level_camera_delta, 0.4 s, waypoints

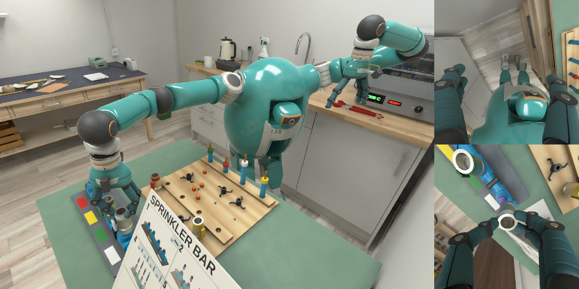R -239 460 409, -1 100 -2, 99 1 13, 22, tips 0 -20 145, 12 19 146, -12 19 146. L 460 304 774, 0 100 0, -94 0 -34, 126, tips 0 75 145, 12 -74 147, -12 -74 147. Base. Camera 635, 1 53 84, 100 -2 0

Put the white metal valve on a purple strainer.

R485520516500499500485t500515495i500490497m500487496 L499500500 B500500500
